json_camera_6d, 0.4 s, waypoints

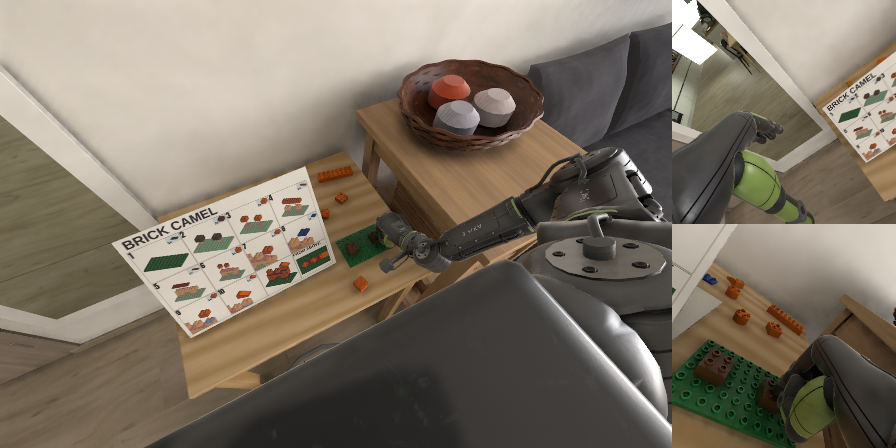R 124 31 795, -20 26 95, -38 -91 17, 0, tips 21 44 81, 17 47 124, 6 44 75, -10 40 66, -22 39 60. L -406 106 181, 0 53 85, 44 76 -48, 96, tips 15 12 123, 21 -106 124, 4 -106 125, -13 -107 122, -28 -104 102. Base. Head -26 58. Camera 1425, 0 -53 -85
{"right": {"position": [0.124, 0.031, 0.795], "rotation": [-0.903, 0.326, -0.280, -0.380, -0.910, 0.166], "gripper": 0.000, "thumb": [0.021, 0.044, 0.081], "index": [0.017, 0.047, 0.124], "middle": [0.006, 0.044, 0.075], "ring": [-0.010, 0.040, 0.066], "little": [-0.022, 0.039, 0.060]}, "left": {"position": [-0.406, 0.106, 0.181], "rotation": [0.900, -0.370, 0.232, 0.437, 0.761, -0.480], "gripper": 0.096, "thumb": [0.015, 0.012, 0.123], "index": [0.021, -0.106, 0.124], "middle": [0.004, -0.106, 0.125], "ring": [-0.013, -0.107, 0.122], "little": [-0.028, -0.104, 0.102]}, "base": [0.000, 0.000, 0.000], "head": [-0.452, 1.009]}

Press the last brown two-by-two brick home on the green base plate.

{"right": {"position": [0.125, 0.027, 0.787], "rotation": [-0.903, 0.329, -0.278, -0.386, -0.904, 0.184], "gripper": 0.000, "thumb": [0.021, 0.044, 0.081], "index": [0.017, 0.049, 0.125], "middle": [0.006, 0.043, 0.075], "ring": [-0.010, 0.040, 0.066], "little": [-0.022, 0.039, 0.060]}, "left": {"position": [-0.406, 0.103, 0.183], "rotation": [0.899, -0.370, 0.233, 0.437, 0.760, -0.481], "gripper": 0.096, "thumb": [0.015, 0.012, 0.123], "index": [0.021, -0.106, 0.124], "middle": [0.004, -0.106, 0.125], "ring": [-0.013, -0.107, 0.122], "little": [-0.028, -0.104, 0.102]}, "base": [0.000, 0.000, 0.000], "head": [-0.452, 1.009]}
